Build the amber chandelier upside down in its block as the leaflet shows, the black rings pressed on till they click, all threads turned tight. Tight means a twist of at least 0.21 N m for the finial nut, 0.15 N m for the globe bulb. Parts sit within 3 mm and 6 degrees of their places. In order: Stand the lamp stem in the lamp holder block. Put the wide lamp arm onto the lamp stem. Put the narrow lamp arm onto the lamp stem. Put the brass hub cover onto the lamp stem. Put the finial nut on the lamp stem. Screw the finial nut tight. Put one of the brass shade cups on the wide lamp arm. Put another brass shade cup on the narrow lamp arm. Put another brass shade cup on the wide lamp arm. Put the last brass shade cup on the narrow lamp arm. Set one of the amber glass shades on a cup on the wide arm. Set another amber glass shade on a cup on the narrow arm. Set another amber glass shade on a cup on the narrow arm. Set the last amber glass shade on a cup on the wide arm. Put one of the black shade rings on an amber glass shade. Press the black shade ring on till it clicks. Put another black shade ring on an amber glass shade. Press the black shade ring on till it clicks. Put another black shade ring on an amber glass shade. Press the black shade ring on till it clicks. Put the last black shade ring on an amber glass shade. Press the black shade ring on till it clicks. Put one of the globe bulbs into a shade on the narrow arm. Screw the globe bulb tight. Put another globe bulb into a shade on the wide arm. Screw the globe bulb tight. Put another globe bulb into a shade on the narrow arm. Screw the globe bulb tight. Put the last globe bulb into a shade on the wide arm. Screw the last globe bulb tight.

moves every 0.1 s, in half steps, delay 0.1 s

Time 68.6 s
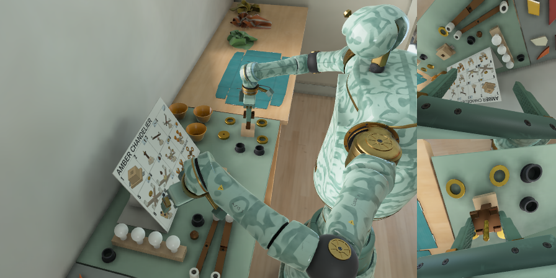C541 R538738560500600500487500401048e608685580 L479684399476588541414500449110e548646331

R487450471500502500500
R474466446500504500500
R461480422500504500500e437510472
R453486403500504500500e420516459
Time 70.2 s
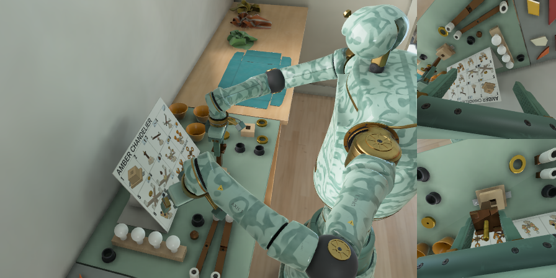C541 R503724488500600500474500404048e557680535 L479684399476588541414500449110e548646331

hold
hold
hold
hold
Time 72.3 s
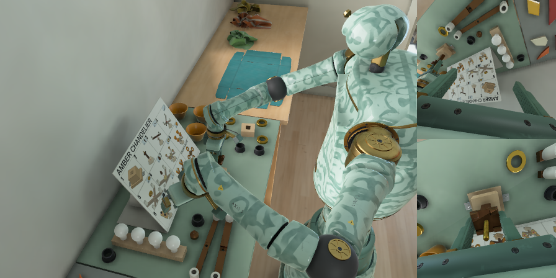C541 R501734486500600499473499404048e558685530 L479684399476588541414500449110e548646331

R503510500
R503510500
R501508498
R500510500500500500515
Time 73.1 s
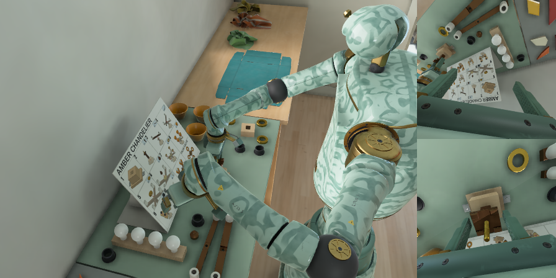C541 R501738486500600499473499404063e559687529 L479684399476588541414500449110e548646331

hold
hold
hold
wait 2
R503470500 L514526509494510498492
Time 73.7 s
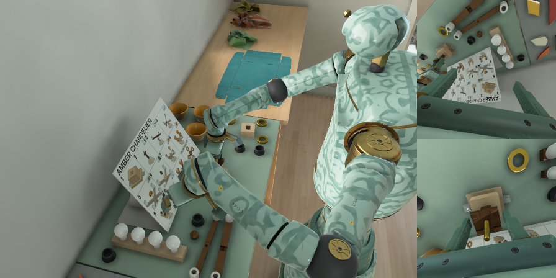C541 R501738486500600499473499404063e559687530 L479684399476588541414500449110e548646331

R503436503 L528558520487520494479
R502414510 L543586530481530492500
R506410521502496501500 L549604535476538491487
R514424543502490507500e502470551 L555614537474542491500
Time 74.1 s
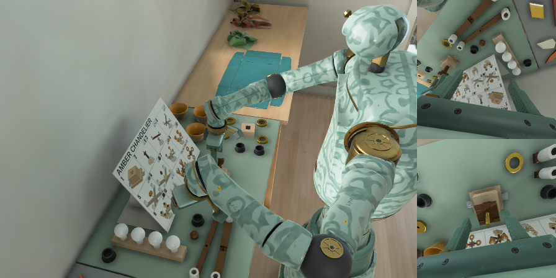C541 R502727487500600499473499404063e557682533 L484695402484592537408500461089e546648333

R523442567502484510500e522486572 L555616537472542493486
R531452592503478513500e539494591 L555614537473542496500
R535454609503472515500e556496602 L552612537473542499488
R539454617502472517500e570498601 L549610535473540501500
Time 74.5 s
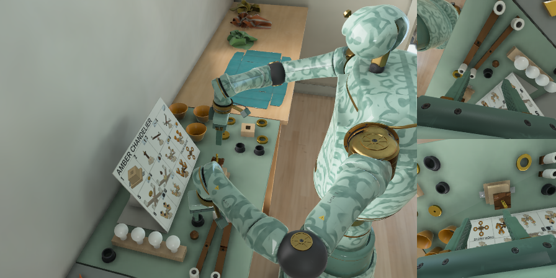C541 R506713500492600501484499401063e561678547 L496719410498598521400500491062e537654340

R539454617500472518500e579500593 L546602532475538503494
R540454615500472518500e586502585 L537578525479530504500
R540454615500472518500e590504576 L526556519485520503500
R540454615500472518500e595502567 L514528509493510502500
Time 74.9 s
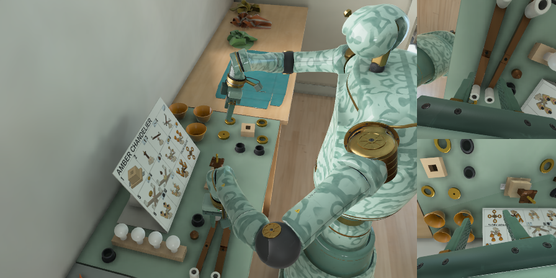C541 R514703524478598498505499400063e577678567 L505741417500600503402500519044e529662351

R540452615498472519500e597500558
R539452614496472517500e596498547 L501500498
R539454611496472517500e591496538
R538456608496474517500e580490529
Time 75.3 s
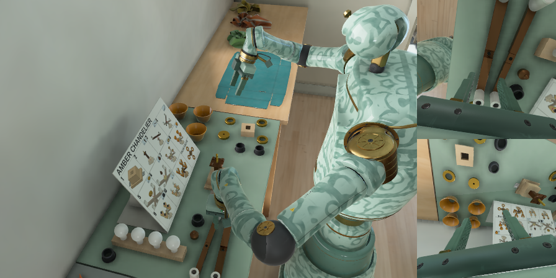C541 R522693548466593490525499403063e598678580 L507744418500600500403500523044e528664353

R535458600496476515500e568490521
R528466577496480512500e548492513
R520476555498486509500e529494508
R510488529499492504500
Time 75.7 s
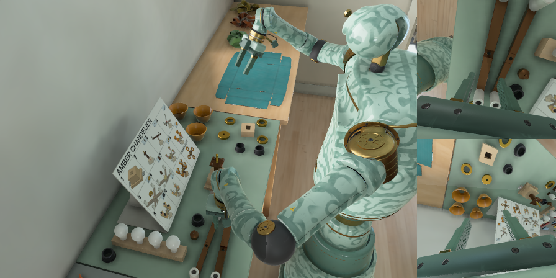C541 R529684569458589480542500409063e612676585 L507744418500600500403500523044e528664353

L500498500
hold
R501500498
hold
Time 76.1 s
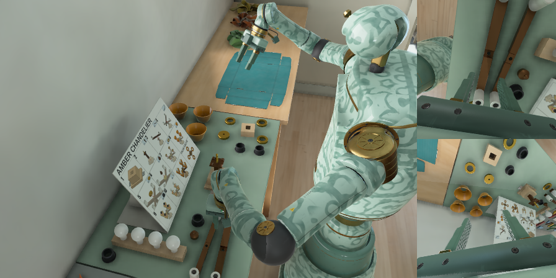C541 R531683572457588478545500411063e614676585 L507744418500600500403500523044e528664353

hold
L503522500
L504544498498502499500
L504558498
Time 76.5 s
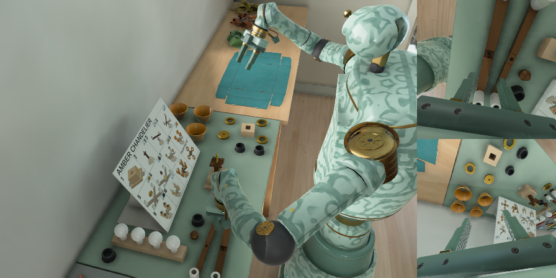C541 R531683572457588478545500411063e614676585 L507748418500600500403500523044e528665354

L501560498
L501552498
L500540500
L500524500
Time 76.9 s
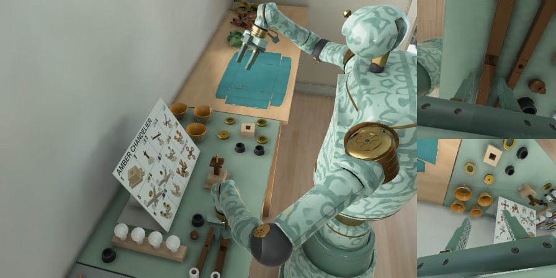C541 R531683572457588478545500411063e614676585 L507759418501600499403501524044e528671356

L500512500
hold
hold
L502498501500500500460
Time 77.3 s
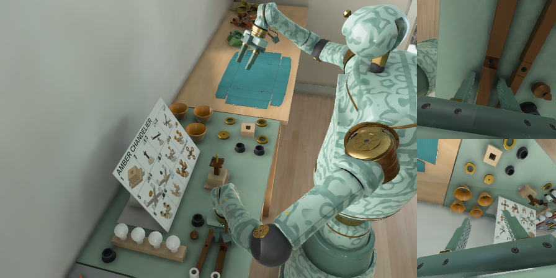C541 R531683572457588478545500411063e614676585 L507762418500600499403501524044e528673357

L500498500500500500460
L500498500500500500467
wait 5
L501498498
hold
hold
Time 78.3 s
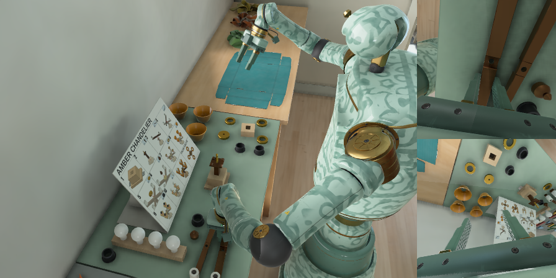C541 R531683572457588478545500411063e614676585 L507762418500600499403501524023e528673357

hold
L502466501e496476492
L502432501
L500408503500500500500
L500404513
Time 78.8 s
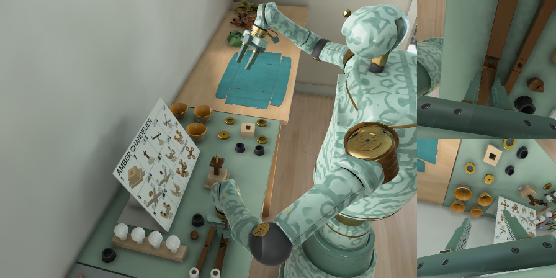C541 R531683572457588478545500411063e614676585 L507755418500600499403500524023e528669356

L497412539
L496426569
L493432595500502500500
L490432611500504500500
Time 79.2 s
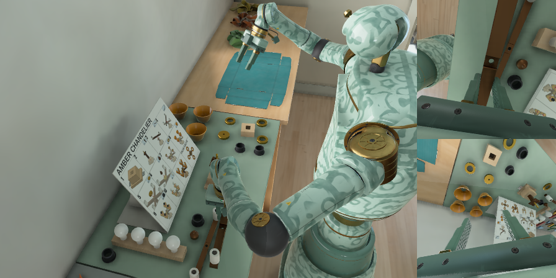C541 R531683572457588478545500411063e614676585 L507737426500600500403500524023e524662359

L492430617
L492432617
L491444619502502501500
L491462622
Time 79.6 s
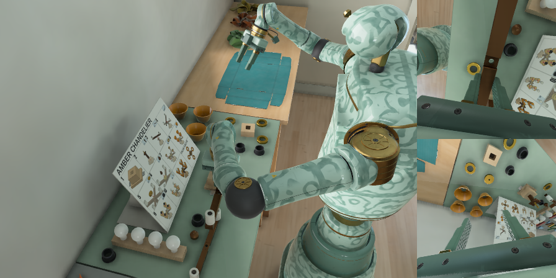C541 R531683572457588478545500411063e614676585 L504723450501600499403501525023e515655380

L490480626500504500500
L492492630
L492498625502502501500
L493502610
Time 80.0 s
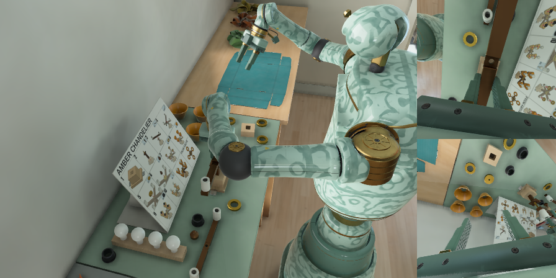C541 R531683572457588478545500411063e614676585 L502718477502600499404502527023e513653406

L494514580500502503500
L495522550
L497516523
L499506504502500501500
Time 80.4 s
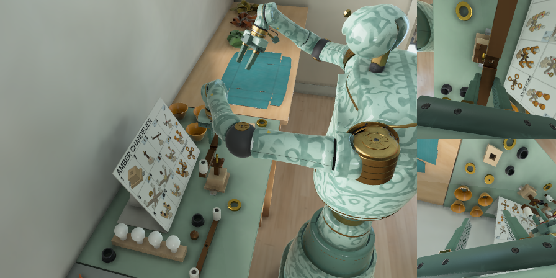C541 R531683573457588478545500411063e614676585 L501721495501600499404501528023e518656426

hold
hold
hold
hold
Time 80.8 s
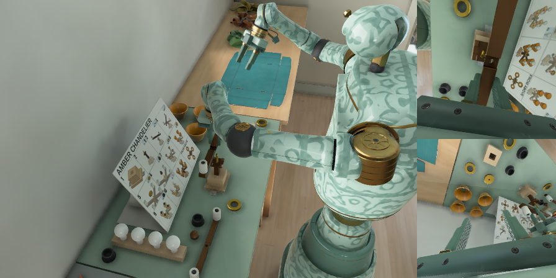C541 R531683572457588478545500411063e614676585 L501722496500600500404500528023e519657426

L498500499
hold
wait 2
L504498498
L508498496
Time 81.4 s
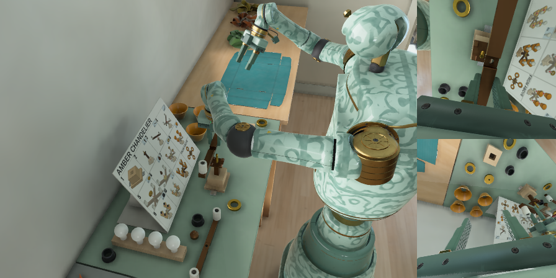C541 R531683572457588478545500411063e614676585 L501722496500600500404500528023e519657426

L509498495
L509498495499500502500
L511500496
L511500496
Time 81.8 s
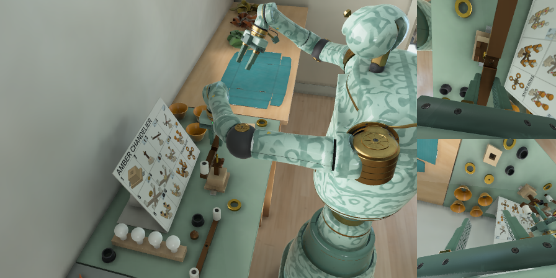C541 R531683572457588478545500411063e614676585 L502723495500600500404500528023e518657425

L511500496
L508502496497498500500
L507504498
L504508498
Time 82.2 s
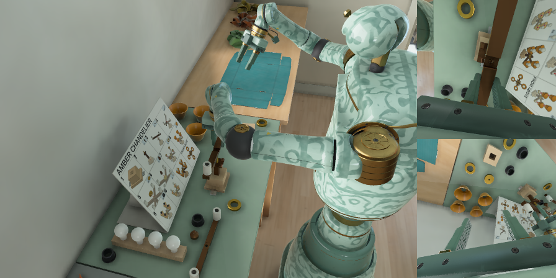C541 R531683572457588478545500411063e614676585 L504723494500600499404500528023e518657425

L503508500
L501508498
L501508498
L501510498
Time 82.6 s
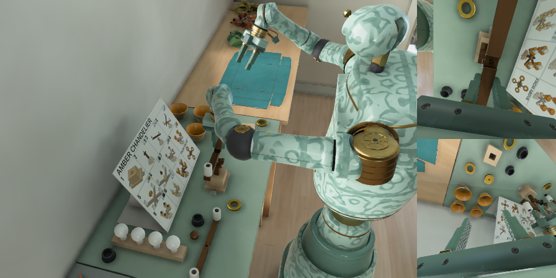C541 R531683572457588478545500411063e614676585 L505725494500600498404500528023e518658425

L501510498
L503508497
L503508497
L501508498
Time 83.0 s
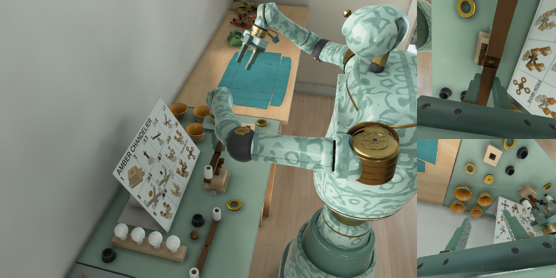C541 R531683572457588478545500411063e614676585 L505728494500600498404500528023e518660425

L501508498
L501508498500500500500
L501508498
L500508500
